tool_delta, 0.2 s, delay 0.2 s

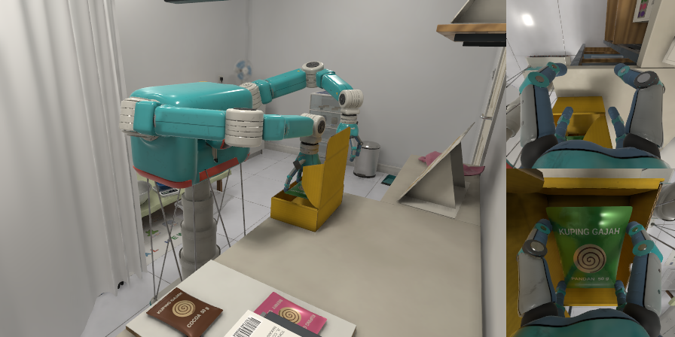R 186 431 996, 0 100 0, -22 0 98, 126, tips 0 -72 123, 68 0 124, 0 68 123, -70 0 123. L 368 376 1206, 2 100 -1, 98 -2 20, 89, tips 0 51 123, 51 0 123, 0 -51 123, -51 0 123. Base. Camera 1327, 1 34 94, 100 -2 0

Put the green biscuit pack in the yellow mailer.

R499499569500500500486t498507502i485500503m494480504r523500504 L500500500500500500501i500500500m500500500r500500500 B500500500
